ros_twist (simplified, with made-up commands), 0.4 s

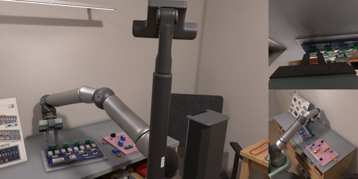R 564 225 48, -63 14 -76, -21 -98 0, 23. Base. Camera -530 623 625, 75 -61 -25, -62 -78 4

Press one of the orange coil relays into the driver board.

twist: {linear: {x: 0.000, y: 0.000, z: 0.003}, angular: {x: 0.00, y: -0.01, z: 0.00}}
gripper: {position: 0.034}
cmd_vel: {linear: {x: 0.000, y: 0.000}, angular: {z: 0.000}}
